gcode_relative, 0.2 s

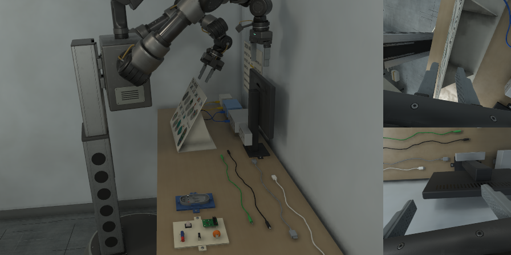R 567 -282 454, 0 0 -100, 0 100 0, 110. L 445 120 303, -50 6 -86, 86 -10 -50, 30. Base. Camera -66 -1637 755, 22 90 -37, 97 -26 -4

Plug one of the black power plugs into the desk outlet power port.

T2 G91 G1 X3.1 Y0.4 Z-0.1 A-0.1 B-1.4 C0.0 S29.7
